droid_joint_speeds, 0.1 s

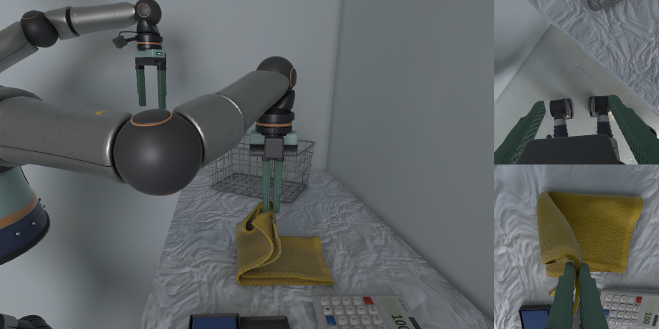R joints 76 78 -61 94 -93 106 -23, 401 -469 125, 1 -2 -100, 62 -79 2, 6. L joints 125 0 -107 56 128 -97 54, 474 -5 272, 0 0 -100, 0 -100 0, 80. Torso joints 232. Camera -75 -805 361, 74 62 -26, 65 -76 3

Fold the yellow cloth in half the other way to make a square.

[-0.07, -0.32, -0.07, -0.90, -0.06, -0.07, -0.69, 0.94, 0.00, 0.00, 0.00, -0.01, 0.00, -0.01, 0.00, 0.00, -0.003]
